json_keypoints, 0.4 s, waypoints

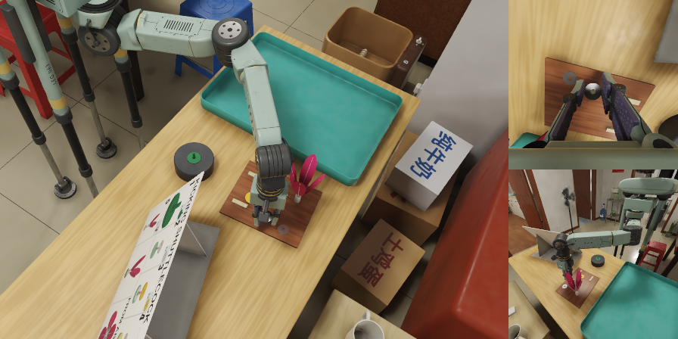R 848 -139 57, 6 -1 -100, -94 -35 -5, 28. Base. Camera 1041 -661 1115, -24 50 -84, 84 53 8
{"arm": {"points": [841.0, -138.3, 176.6, 870.4, -130.7, 58.0, 825.1, -147.7, 55.6]}, "base": [0.0, 0.0, 0.000]}

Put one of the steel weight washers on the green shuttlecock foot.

{"arm": {"points": [713.7, -113.8, 197.8, 782.0, -112.0, 96.5, 747.1, -138.1, 82.8]}}
